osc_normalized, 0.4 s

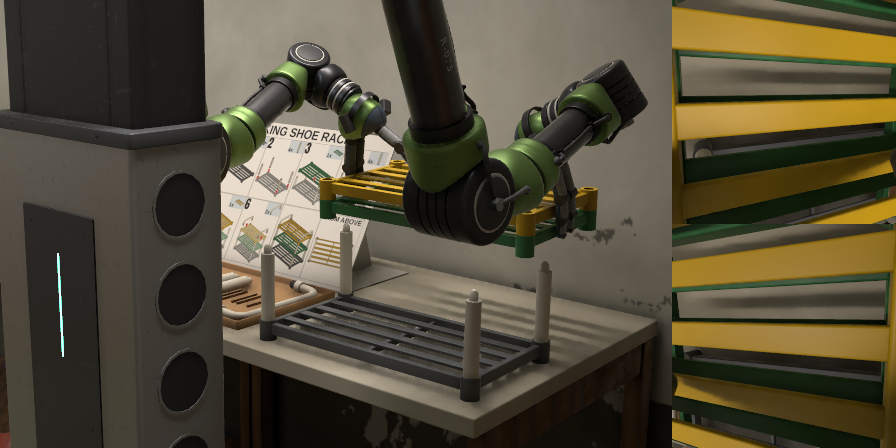R 580 -94 220, 19 38 -90, 9 -92 -37, 126, tips 0 -75 145, 12 75 146, -12 76 146. L 575 162 219, 20 -38 -90, -6 -93 37, 126, tips 0 75 145, 12 -76 146, -12 -76 146. Base. Camera -778 -906 541, 73 64 -22, 66 -75 1

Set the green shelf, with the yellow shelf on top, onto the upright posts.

[-0.532, -0.065, 0.017, 0.002, 0.011, 0.014, -0.88, 0.000, 0.000, 0.000, 0.000, -0.008, 0.001, 0.000, -0.007, 0.003, -0.543, -0.065, 0.017, 0.005, 0.001, 0.010, -0.88, 0.000, 0.000, 0.000, 0.000, 0.012, 0.003, 0.000, 0.010, 0.001, 0.000, 0.000, 0.000]
